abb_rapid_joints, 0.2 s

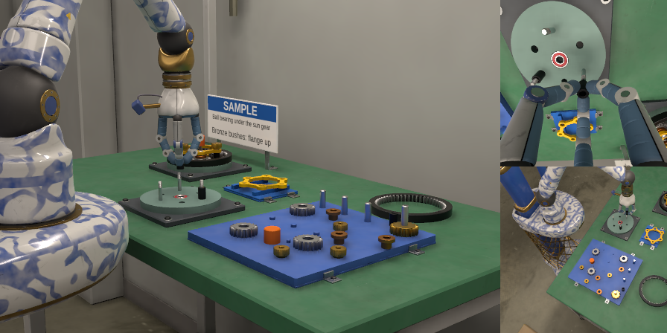R joints -30 29 -6 104 3 47 -30, 474 194 917, 1 0 -100, 60 80 0, 11, tips 0 -14 146, 10 6 146, -12 7 146. Torso joints 526. Base. Camera -350 -1003 1223, 63 74 -22, 76 -65 0
MoveAbsJ [-29.9,29.1,-5.7,104.2,3.3,46.6,-30.2], vmax, fine, tool0;
g_MoveTo 10.6;
Set_thumb [0.0,-13.8,145.8];
Set_index [10.5,6.1,146.2];
Set_middle [-12.2,6.7,146.1];
Set_torso [526.0];
Set_base [0.0,0.0,0.0];

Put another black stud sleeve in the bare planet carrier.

MoveAbsJ [-29.5,29.7,-5.4,104.6,3.7,46.0,-30.6], vmax, fine, tool0;
g_MoveTo 0.0;
Set_thumb [0.0,-5.1,141.8];
Set_index [-2.2,-0.3,138.8];
Set_middle [1.3,-0.8,138.6];
Set_base [0.0,0.2,0.0];
